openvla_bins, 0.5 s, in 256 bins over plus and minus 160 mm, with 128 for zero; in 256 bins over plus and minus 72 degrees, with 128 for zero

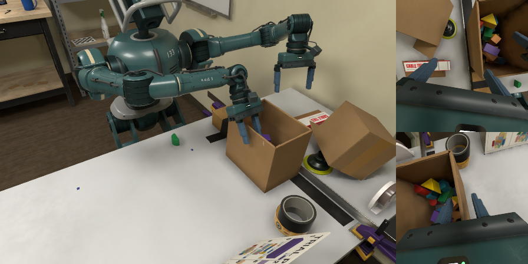R 178 18 879, 29 95 15, -85 33 -41, 44. L 337 -159 954, 5 91 41, -98 12 -15, 110. Base. Camera 744, 0 -78 -63

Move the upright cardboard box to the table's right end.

128 128 128 128 128 128 9 128 128 128 128 128 128 255 128 128 128
